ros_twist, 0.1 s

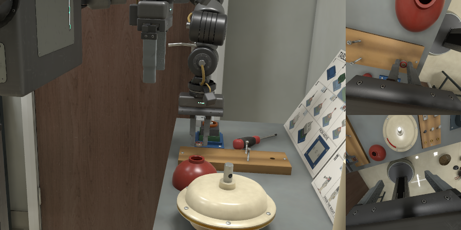R 363 -135 294, 0 0 -100, 0 -100 0, 110. L 441 156 59, 0 0 -100, -100 -4 0, 20. Base. Camera 475 -918 444, -9 95 -29, 99 11 4

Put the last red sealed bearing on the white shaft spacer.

right_twist: {linear: {x: 0.000, y: 0.000, z: 0.000}, angular: {x: 0.00, y: 0.00, z: 0.00}}
right_gripper: {position: 0.110}
left_twist: {linear: {x: 0.032, y: 0.176, z: 0.122}, angular: {x: 0.00, y: 0.00, z: 0.00}}
left_gripper: {position: 0.000}
cmd_vel: {linear: {x: 0.000, y: 0.000}, angular: {z: 0.00}}
